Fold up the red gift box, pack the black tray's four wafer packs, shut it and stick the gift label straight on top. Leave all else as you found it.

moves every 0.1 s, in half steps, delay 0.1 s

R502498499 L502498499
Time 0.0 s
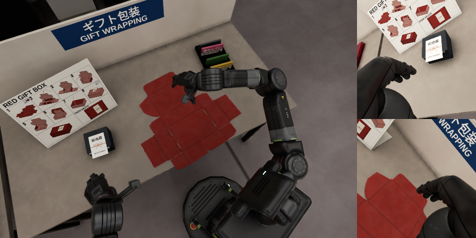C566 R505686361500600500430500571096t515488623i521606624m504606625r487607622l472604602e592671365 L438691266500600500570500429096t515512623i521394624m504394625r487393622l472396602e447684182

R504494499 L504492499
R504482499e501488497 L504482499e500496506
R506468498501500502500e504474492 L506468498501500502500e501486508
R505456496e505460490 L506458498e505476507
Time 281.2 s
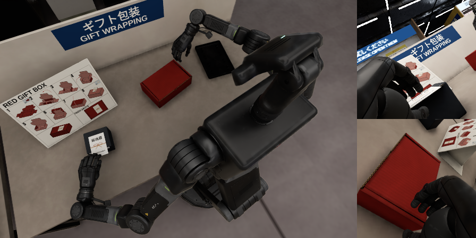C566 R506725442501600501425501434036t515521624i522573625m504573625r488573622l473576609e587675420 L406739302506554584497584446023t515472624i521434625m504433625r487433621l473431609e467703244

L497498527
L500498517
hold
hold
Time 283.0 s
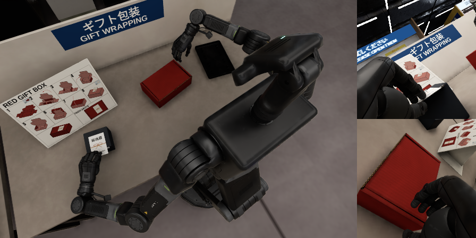C566 R506725442501600501425501434036t515521624i522573625m504573625r488573622l473576609e587675420 L405740307506554584496584446002t515464624i521447626m504447626r487450622l473448610e467704245

Lt501487495r501503499
Lt501488496i499509497m501507497r501504498l500502500
hold
hold
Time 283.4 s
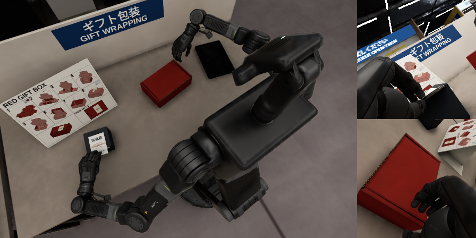C566 R506725442501600501425501434036t515521624i522573625m504573625r488573622l473576609e587675420 L405739307505554584496584446000t515460623i520447625m504447625r487450622l473450610e467704245

hold
L502492499
L502482499
L502474499
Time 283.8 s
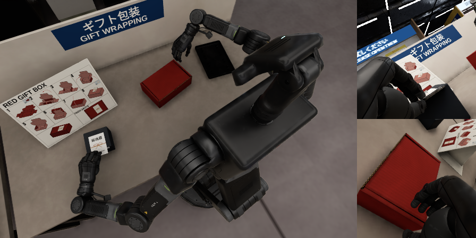C566 R506725442501600501425501434036t515521624i522573625m504573625r488573622l473576609e587675420 L405739307506554584496584446000t515461624i520448625m504448625r487451622l473451610e467704245

L502468499500500500500m500504498r500501500
L503458501504500501500
L503448503506500500500
R503498501 L503444503506500500500
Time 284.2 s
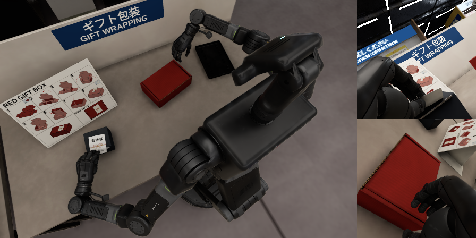C566 R506725442501600501425501434036t515521624i522573625m504573625r488573622l473576609e587675420 L405732307505554584496584447000t515459623i520448625m504449625r488453621l473451610e468703242

L502444499506500500500
L503436490
L509428484502500499500e517494477
L525430499501498497500
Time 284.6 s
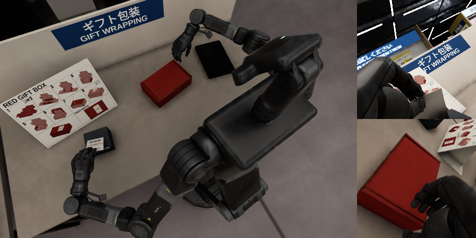C566 R506725442501600501425501434036t515521624i522573625m504573625r488573622l473576609e587675420 L405720307506550586497586450000t515459623i520448625m504449625r487453621l473451610e470702238

L543440525501494497500
L560462559501490497500
L571486585502488495500e565528502
L576496598502488495500e561530510
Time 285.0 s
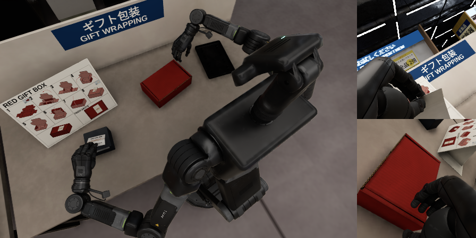C566 R506725442501600501425501434036t515521624i522573625m504573625r488573622l473576609e587675420 L413709311503550586500586450000t515459623i520448625m504449625r487453621l473451610e480703234

L576498598502488495500e556528514
L576498598502488495500e551526518
L576498598503488497500e546524522
L574498599501488497500e538522524
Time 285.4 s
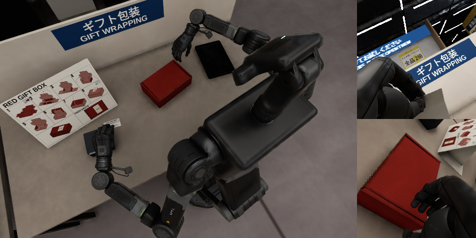C566 R506725442501600501425501434036t515521624i522573625m504573625r488573622l473576609e587675420 L428708332497549587508587451000t515459623i520448625m504449625r487453621l473451610e492709236

L576498600501488496500e530522525
L576498600502488495500e520518527
L576500598502486495500
L574500601501486496500
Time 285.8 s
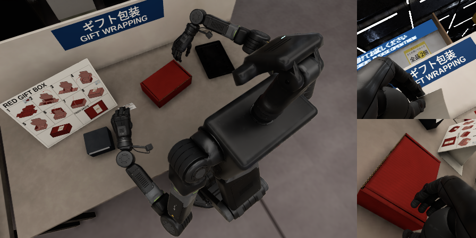C566 R506725442501600501425501434036t515521624i522573625m504573625r488573622l473576609e587675420 L445708356490548587516587454000t515459623i520448625m504449625r487453621l473451610e499714243

L575498603501488496500e432498518
L572496593501490497500e381482517
L566502583501490496500t501491497i500509496r500501500e391488539
L564506583499488496500e443512571
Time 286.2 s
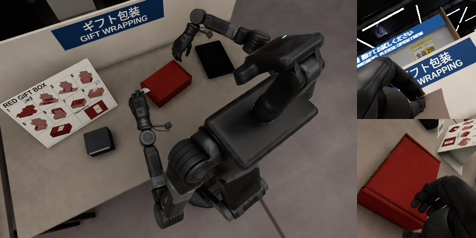C566 R507725442500600501425501434036t515521624i522573625m504573625r488573622l473576609e587675420 L459707374484547587522587457000t515459623i520448625m504449625r487453621l473451610e486713246

L568502590499488496500e495532598
L572500595501488496500e532540607
L576498600501488496500e556540614
L574498593501490496500e562530607
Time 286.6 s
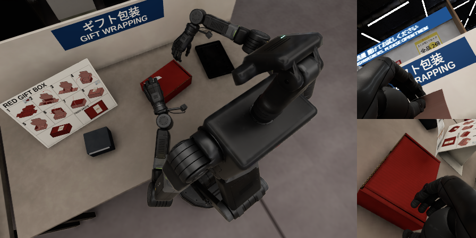C566 R506725442501600501425501434036t515521624i522573625m504573625r488573622l473576609e587675420 L474708396477548585530586460000t515459623i521449625m504449625r487454621l473451610e486721271

L569502586501490496500e539514603
L550520563501492497500e500500578
L525540535e481494543
L510554511499498498500e490498512
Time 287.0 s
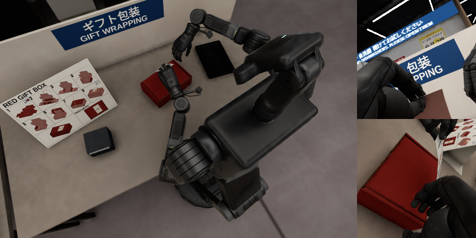C566 R507725443500600501425501434036t515521624i522573625m504573625r488573622l473576609e587675420 L487711412473548583535586462000t515459623i521449625m504449625r487454621l473451610e489722287

L507554495
L510548486
L514540480
L514536480
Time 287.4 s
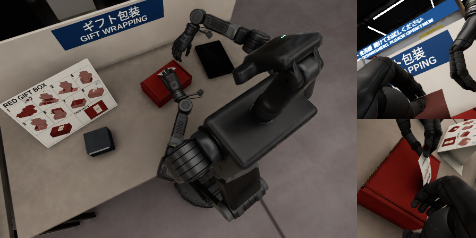C566 R507725442500600501425501434036t515521624i522573625m504573625r488573622l473576609e587675420 L489721412473548583536585462000t515459623i521449625m504449625r487454621l473451610e490722287

L511532483
L509530488
L509528488
L509528488
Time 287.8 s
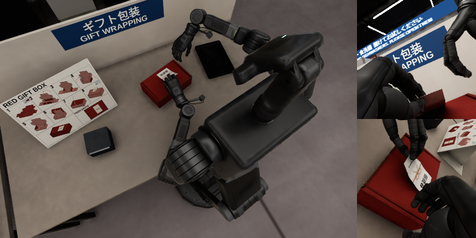C566 R507725442500600501425501434036t515521624i522573625m504573625r488573622l473576609e587675420 L492729409473549583536585462000t515459623i521449625m504449625r487454621l473451610e491723284

L507524489
L504518492
hold
Lt502491497i499507497m500505497r501502499
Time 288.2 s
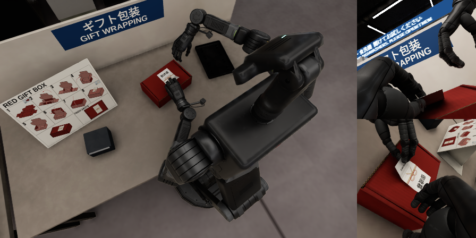C566 R507725442500600501425501434036t515521624i522573625m504573625r488573622l473576609e587675420 L493734408473548583536585462000t515460623i521449625m504448625r487453622l473451610e491723283

hold
hold
R491498493
R478500485
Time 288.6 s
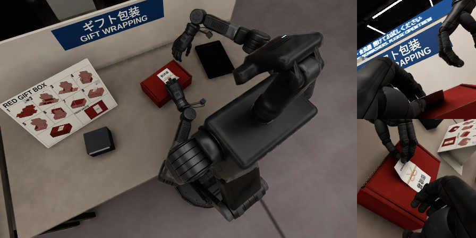C566 R507725442500600501425501434036t515521624i522573625m504573625r488573622l473576609e587675420 L493734408473549583536585462000t515460623i521449625m504448625r488453622l473451610e491723283

R455504469
R435508455502502499500
R418510442
R410510439500502500500
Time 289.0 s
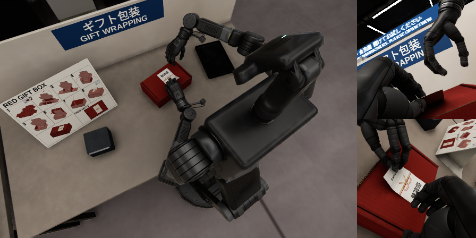C566 R496727435501600501424501435036t515521624i522573625m504573625r488573622l473576609e581676418 L493734408473549583536585462000t515460623i521449625m504448625r488453622l473451610e491723283

R419514446500502500500
R440520458e450500480
R467528474
R488534490
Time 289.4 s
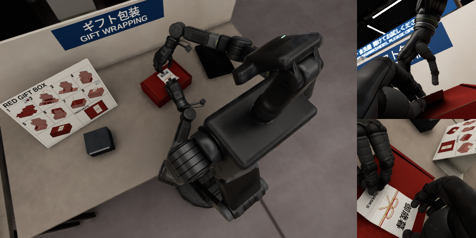C566 R481731425501600501423502436036t515521624i522573625m504573625r488573622l473576609e567677413 L493734408473549583536585462000t516460623i521449625m504448625r488453622l473451610e491723283

R499532498
R500524500 Lt501491497r501503498
R499510498
R502508499i499501500
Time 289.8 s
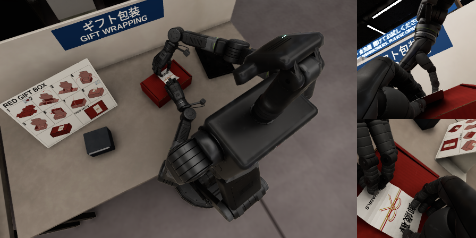C566 R480736425500600501423501436035t515521624i522571625m504572625r488573622l473576609e564678411 L493734407473549583536585462000t515460623i521449625m504448625r488453621l473451610e491723283

hold
Ri499502501
Rm499501501
hold
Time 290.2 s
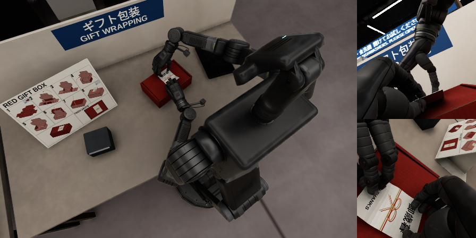C566 R480736424500600501423501436036t515521624i521571625m504572625r488573622l473576609e564678411 L493734407473549583536585462000t515460623i521449625m504448625r488453621l473451610e491723283

Ri499503501
Rm500502501
Ri499504501 Lt501492497i499506498r500502499
L500498500t500496499i500503499m500502499r500501499
L498496501t500501500i501500500m500499500r501500500
Ri500504500 L496494501i500499500r500499500l500499500
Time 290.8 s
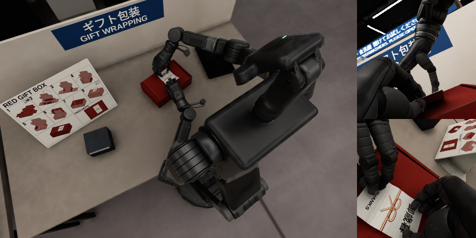C566 R480736424500600500424500436036t515521624i520572626m504572625r488573622l473576609e565679411 L493734408473549583536585462000t515460623i521449625m504448625r488453621l473451610e491723283

L496492501t500499500m500501500r500501500
L497492503t499500500m500499500r500499500
Rm500502501 L497492503t500502500i500499500m500498500r500498500l500498500
Ri501503501 L501494497t500509500i500491500m500490500r500492500l500492500
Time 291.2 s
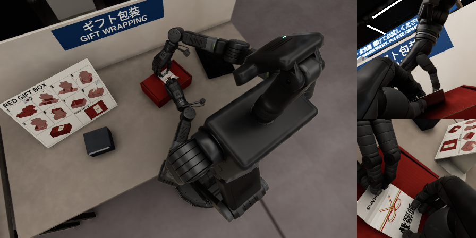C566 R480736424500600500424500436036t515521624i520573625m504572625r488573622l473576609e565679411 L492733408473549583536585462000t515461624i521447625m504447625r488452621l473450610e491723284

L507494491t500512500i500490500m500490500r500489500l499487500
L517496481t500512500l499490500
L524498472t500505500r499491501l499491500
L534500464496502501500t500498500l500495500
